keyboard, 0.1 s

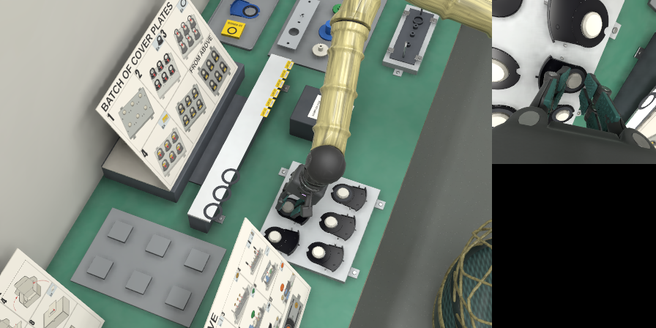R 45 1676 959, -31 94 12, -87 -34 37, 33. Base. Camera 1716, -3 84 54, 100 4 0

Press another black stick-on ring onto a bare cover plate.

> r1 x1
